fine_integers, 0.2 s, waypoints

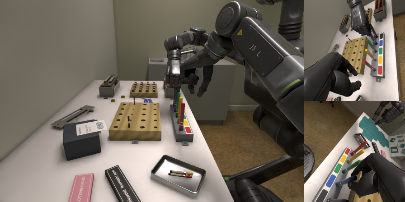R 411 -106 143, 0 0 -100, 0 100 0, 2, tips 15 35 124, 16 59 125, 6 45 63, -10 42 56, -22 42 51. L 388 133 223, 0 0 -100, -58 81 0, 6, tips 15 -32 124, 16 -62 125, 6 -44 74, -10 -40 66, -21 -39 59. Base. Camera 522 641 402, 1 -92 -39, -100 -1 1
41133,-10626,14279,-9,-31398,39,219,1528,3493,12436,1612,5924,12529,640,4501,6281,-984,4245,5592,-2187,4181,5098,38773,13327,22339,9583,-29911,39,572,1487,-3212,12433,1561,-6166,12539,649,-4402,7393,-982,-4014,6571,-2098,-3890,5935,0,0,0

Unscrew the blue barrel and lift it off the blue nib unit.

41106,-10644,14311,7586,-30464,39,0,1569,4400,12126,1740,5014,12227,635,4511,6311,-993,4300,5562,-2158,4202,5113,38765,13326,22349,9582,-29907,66,581,1481,-3196,12436,1529,-6219,12579,647,-4398,7398,-987,-4028,6575,-2062,-3892,5938,19,-68,-1
